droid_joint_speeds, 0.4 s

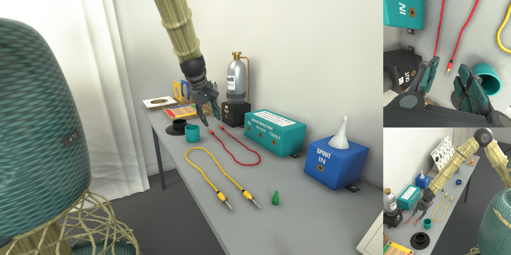R joints 141 -13 49 109 -57 -24 -17, 574 296 88, 24 25 -94, -90 -30 -31, 43. Torso joints 493. Camera 540 -441 365, -6 92 -39, 100 3 -7

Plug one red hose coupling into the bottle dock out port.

[-0.41, 0.02, 0.14, -0.40, 0.32, -0.75, -0.43, 0.72, 0.000]
